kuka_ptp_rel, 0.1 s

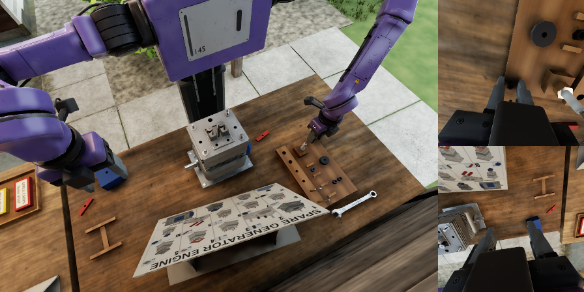R joints 133 87 68 119 -27 -136 85, 390 -383 1126, 0 0 -100, -1 -100 0, 60. L joints 108 53 37 116 -82 -59 78, 409 255 824, 0 0 -100, 2 -100 0, 25. Torso joints 796. Base. Camera 627 -217 1539, -43 16 -89, 43 90 -4

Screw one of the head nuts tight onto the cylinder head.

L: PTP_REL {A1 -0.02, A2 -0.06, A3 0.03, A4 -0.03, A5 -0.01, A6 0.02, A7 -0.16}
L: GRIP(20.1)
